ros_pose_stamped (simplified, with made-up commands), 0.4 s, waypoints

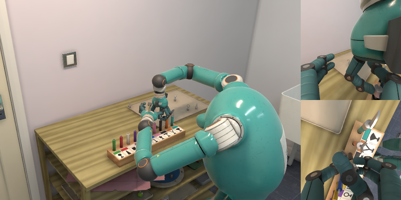R 409 -149 116, -7 -6 -100, -99 11 6, 6, tips 0 -12 129, 12 12 130, -12 11 130. L 466 -168 171, 18 -98 -5, -98 -18 -6, 79, tips 0 49 146, 12 -48 147, -12 -48 147. Base. Camera -15 1279 977, 29 -85 -45, -94 -34 3
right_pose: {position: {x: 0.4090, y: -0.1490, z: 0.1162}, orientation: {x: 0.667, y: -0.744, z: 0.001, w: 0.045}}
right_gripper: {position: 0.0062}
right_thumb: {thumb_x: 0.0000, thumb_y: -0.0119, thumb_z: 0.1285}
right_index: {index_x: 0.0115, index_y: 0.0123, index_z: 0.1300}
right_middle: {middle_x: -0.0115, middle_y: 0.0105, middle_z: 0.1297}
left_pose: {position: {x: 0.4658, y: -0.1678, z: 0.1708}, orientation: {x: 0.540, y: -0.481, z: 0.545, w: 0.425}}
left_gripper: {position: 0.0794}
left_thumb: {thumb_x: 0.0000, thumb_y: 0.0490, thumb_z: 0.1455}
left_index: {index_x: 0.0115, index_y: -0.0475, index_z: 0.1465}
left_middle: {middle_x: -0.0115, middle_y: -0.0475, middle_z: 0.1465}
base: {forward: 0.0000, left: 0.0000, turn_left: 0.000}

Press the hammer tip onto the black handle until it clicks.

right_pose: {position: {x: 0.4099, y: -0.1506, z: 0.1093}, orientation: {x: 0.667, y: -0.744, z: 0.001, w: 0.046}}
right_gripper: {position: 0.0000}
right_thumb: {thumb_x: 0.0000, thumb_y: -0.0088, thumb_z: 0.1275}
right_index: {index_x: 0.0115, index_y: 0.0065, index_z: 0.1269}
right_middle: {middle_x: -0.0115, middle_y: 0.0095, middle_z: 0.1294}
left_pose: {position: {x: 0.4667, y: -0.1649, z: 0.1510}, orientation: {x: 0.541, y: -0.481, z: 0.544, w: 0.424}}
left_gripper: {position: 0.0804}
left_thumb: {thumb_x: 0.0000, thumb_y: 0.0489, thumb_z: 0.1455}
left_index: {index_x: 0.0115, index_y: -0.0479, index_z: 0.1465}
left_middle: {middle_x: -0.0115, middle_y: -0.0479, middle_z: 0.1465}
